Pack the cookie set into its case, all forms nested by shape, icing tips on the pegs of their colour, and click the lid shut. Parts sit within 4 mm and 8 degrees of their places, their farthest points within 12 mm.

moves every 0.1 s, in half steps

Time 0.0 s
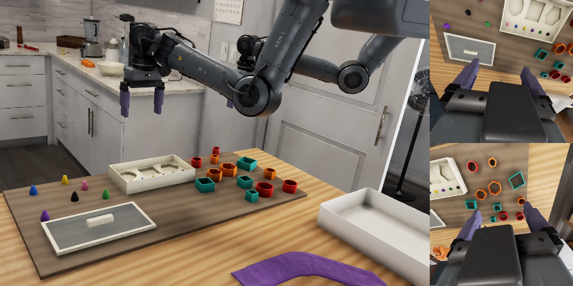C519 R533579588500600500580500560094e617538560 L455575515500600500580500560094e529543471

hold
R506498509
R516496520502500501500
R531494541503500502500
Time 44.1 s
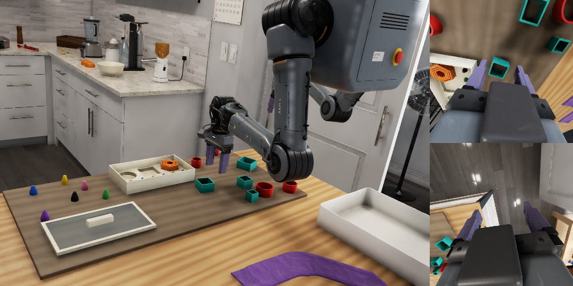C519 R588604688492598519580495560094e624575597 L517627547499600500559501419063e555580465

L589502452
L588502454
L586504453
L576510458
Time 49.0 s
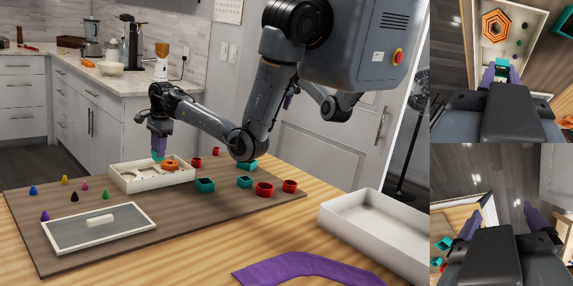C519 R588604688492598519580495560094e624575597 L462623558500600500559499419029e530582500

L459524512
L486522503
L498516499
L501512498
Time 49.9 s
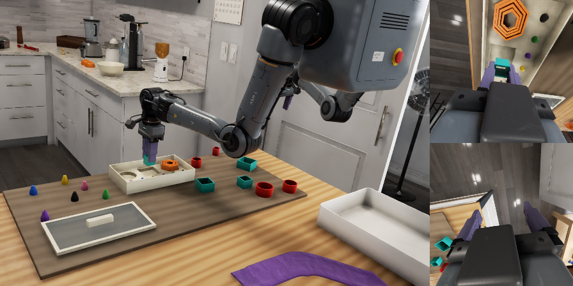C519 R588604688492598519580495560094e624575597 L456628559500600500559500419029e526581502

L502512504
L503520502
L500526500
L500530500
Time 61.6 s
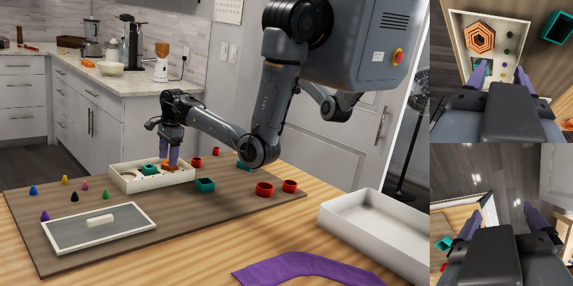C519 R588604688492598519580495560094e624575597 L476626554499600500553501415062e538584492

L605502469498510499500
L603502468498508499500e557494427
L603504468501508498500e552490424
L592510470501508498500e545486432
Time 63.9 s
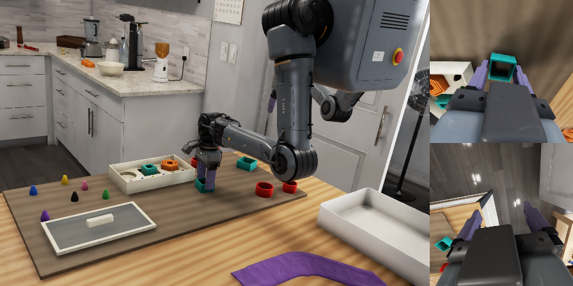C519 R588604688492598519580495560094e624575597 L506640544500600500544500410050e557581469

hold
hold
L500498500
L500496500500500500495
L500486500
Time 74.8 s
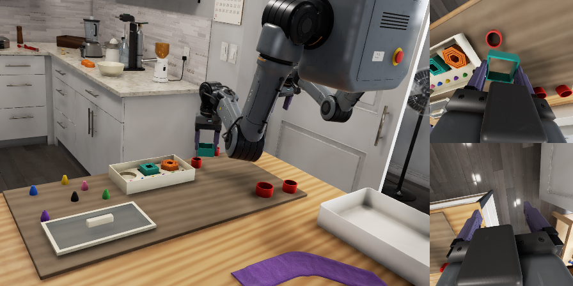C519 R588604688492598519580495560094e624575597 L503622580501600500600499510059e529582497

L406498458501470503500e479498485
L406500458499470502500
L405498459499470502500
L405500459499472502500
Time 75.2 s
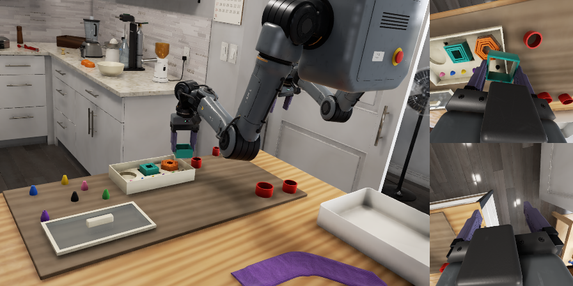C519 R588604688492598519580495560094e624575597 L482622570501600500595499532059e525582496

L403500458501472503500
L406502458501472503500
L408506459499474502500
L423512468499476502500
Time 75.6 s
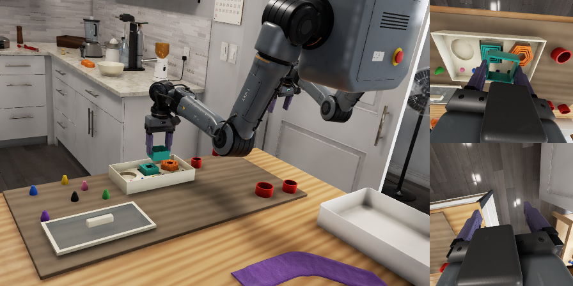C519 R588604688492598519580495560094e624575597 L461623561500600500586500551059e521580497

L449518480500478500500
L478520491500484500500
L493518496499492502500
L499516497
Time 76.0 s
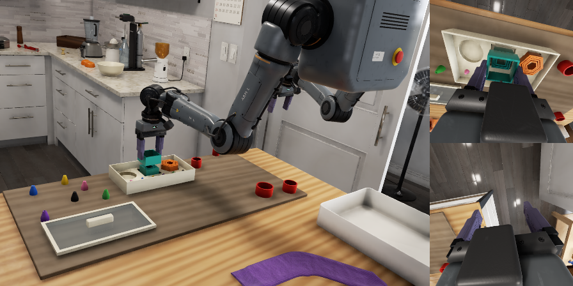C519 R588604688492598519580495560094e624575597 L456627559500600500581500559059e519580500

L500514500
L502508501
hold
L500500500
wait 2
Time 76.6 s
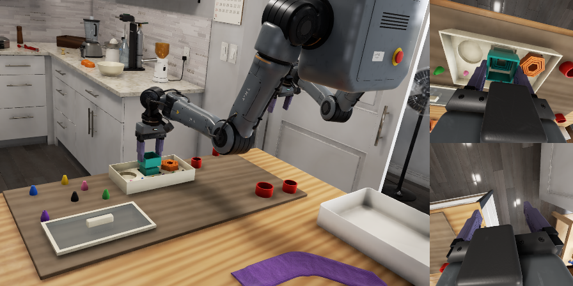C519 R588604688492598519580495560094e624575597 L456628559500600500581500559059e520580500

L503506499
L504514498
L503522499
L502526501
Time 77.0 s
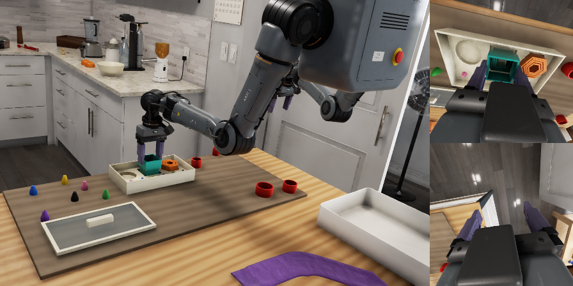C519 R588604688492598519580495560094e624575597 L457631559500600500581500559059e522580501

L500530500
L500532500
L500526500
L500518500
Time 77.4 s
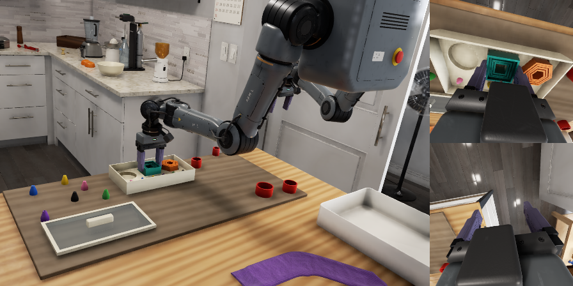C519 R588604688492598519580495560094e624575597 L457637559500600500581500559059e524581503

L500510500
hold
hold
L500500500
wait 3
L500500500500500500510
L500500500500500500507
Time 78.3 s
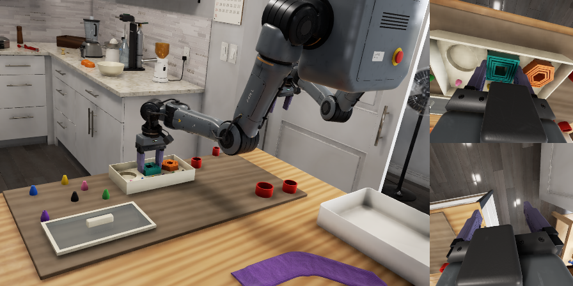C519 R588604688492598519580495560094e624575597 L457639559500600500581500559059e524581503

hold
hold
hold
hold
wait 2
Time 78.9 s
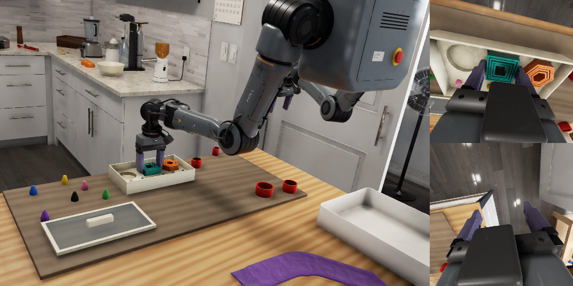C519 R588604688492598519580495560094e624575597 L457639559500600500581500559066e524581504

Le508504491
hold
hold
Le509502494
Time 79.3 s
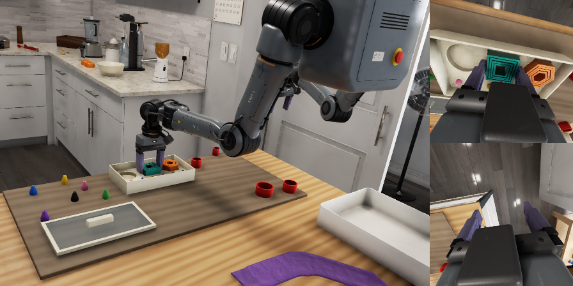C519 R588604687492598519580495560094e624575597 L457639559500600500581500559066e525581502

hold
hold
L500498500
L500486500
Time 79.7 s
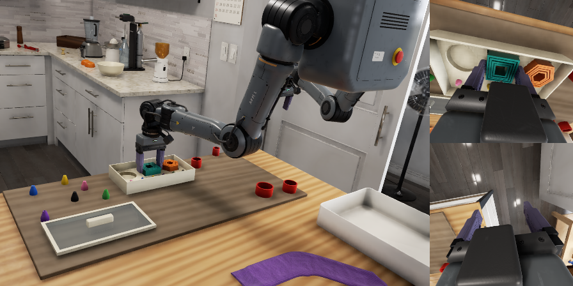C519 R588604688492598519580495560094e624575597 L457638559500600500581500559066e526581501

L501464498
L507450507500504500500
L526452530500516500500e508500510
L545466552500526500500e513500517
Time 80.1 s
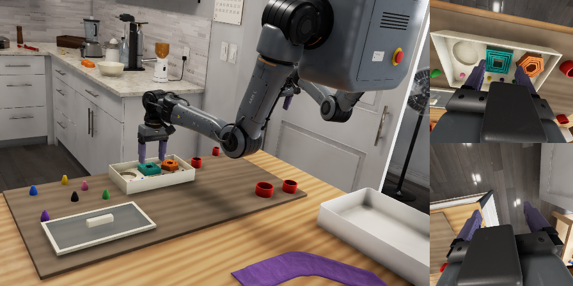C519 R588604687492598519580495560094e624575597 L460629562499600500584501554066e527581502

L560482566500524500500
L565494574501522498500
L566500575501522498500
L566500575500522500500
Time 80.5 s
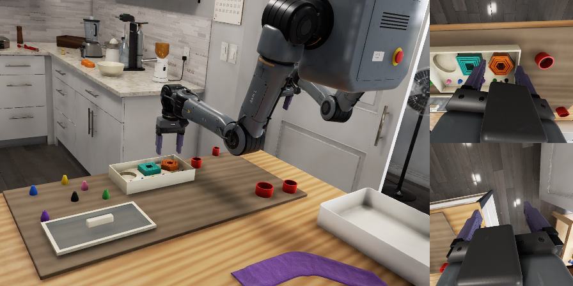C519 R588604688492598519580495560094e624575597 L473627577500600500592500538066e529581506

L568500576500522500500
L568500576500522500500
L566500575500524500500
L566500575501524498500
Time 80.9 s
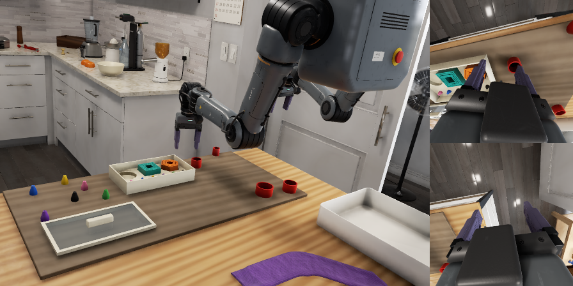C519 R588604688492598519580495560094e624575597 L489627594499600499598501521066e530579514

L566500575501522498500
L566500575500522500500
L566500575500522500500
L566500575501522498500
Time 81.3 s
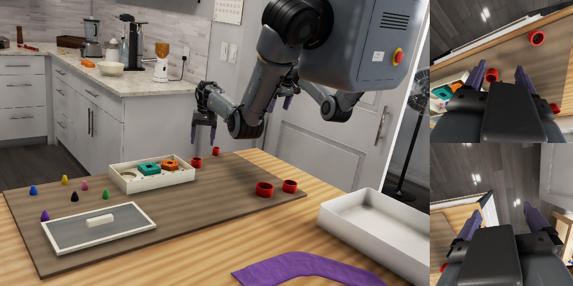C519 R588604688492598519580495560094e624575597 L504627611499600499600501504066e531575525

L566502575501522498500
L560508566500520500500
L541516547500518500500
L524522527503516499500
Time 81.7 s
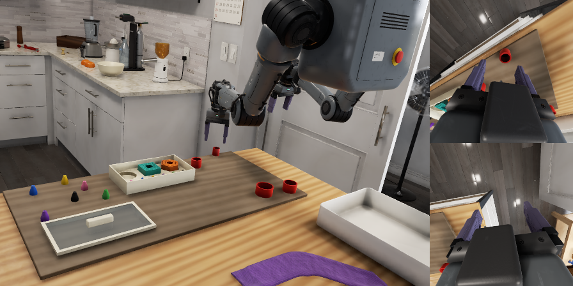C519 R588604688492598519580495560094e624575597 L516629625500600499599500489066e533568536

L510522511
L503518502500502500500
hold
hold
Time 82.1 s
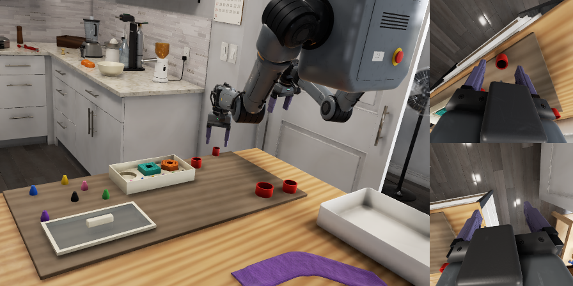C519 R588604688492598519580495560094e624575597 L518633626500600500599500485066e533567538

hold
hold
L500520500500500500484
L500538500
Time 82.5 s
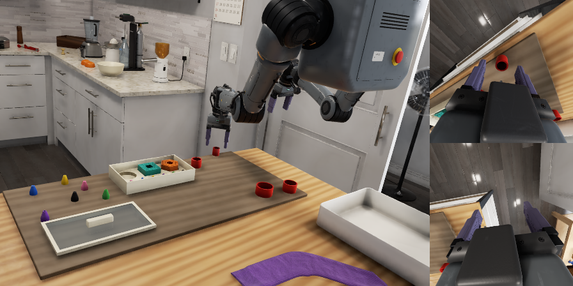C519 R588604688492598519580495560094e624575597 L517636626500600500599500485066e533567538

L503536499501502498500
L502524501
L500512500
hold
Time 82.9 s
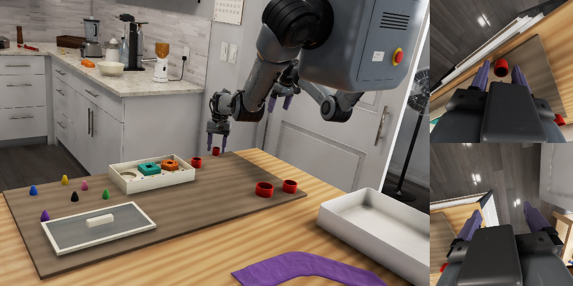C519 R588604688492598519580495560094e624575597 L518640626501600500599500484050e533566539

hold
hold
hold
L500500500500500500475
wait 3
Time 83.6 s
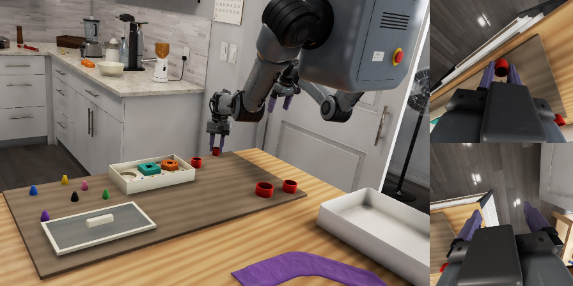C519 R588604688492598519580495560094e624575597 L518640626501600500599500484030e533566539

hold
hold
L500496500500500500495
L500492500
L498476499
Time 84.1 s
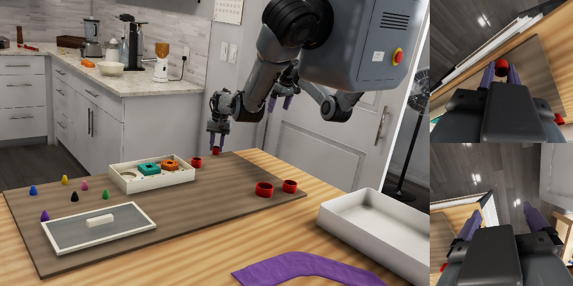C519 R588604688492598519580495560094e624575597 L518639626500600500599500484029e533567538

L496452495
L483434482
L464426463
L447442445
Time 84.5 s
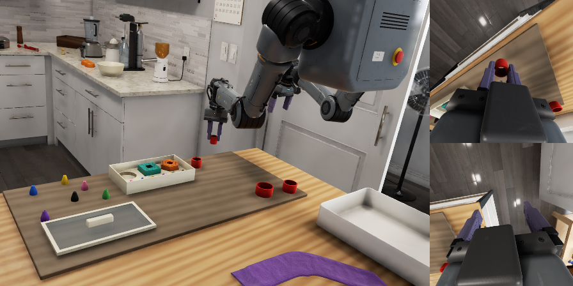C519 R588604688492598519580495560094e624575597 L512624621500600501599500484029e533570533

L432470431
L426490423
L424498422499498502500
L424500422
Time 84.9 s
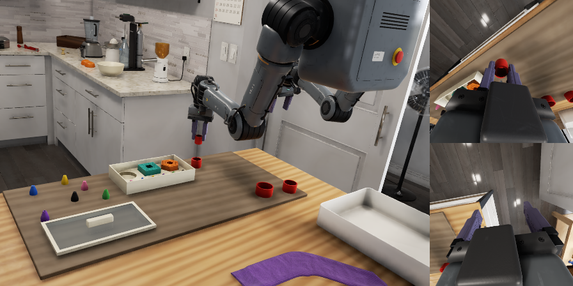C519 R588604688492598519580495560094e624575597 L496622604500600501599500485029e531576522

L426500423
L426502423
L426500423
L423500423
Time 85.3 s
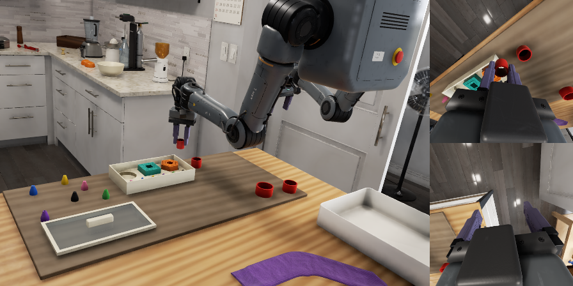C519 R588604688492598519580495560094e624575597 L479622587500600501599500485029e530579514

L423500423
L426500423
L426500423
L426500423
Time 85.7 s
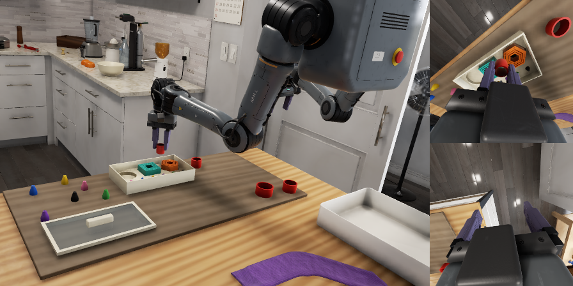C519 R588604688492598519580495560094e624575597 L462622569500600500599500485029e528580510

L426500423
L426500423
L425502424
L433508434
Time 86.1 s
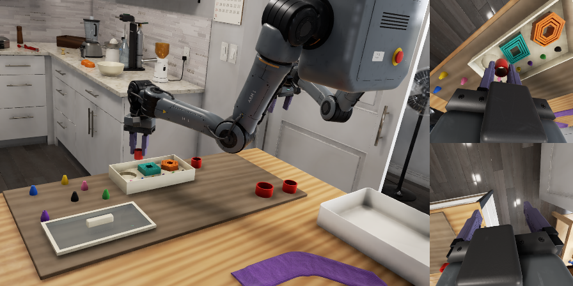C519 R588604688491598519580495560094e624575597 L446622553500600500599500485029e523579507

L449518447
L469524466
L487522487
L497516498
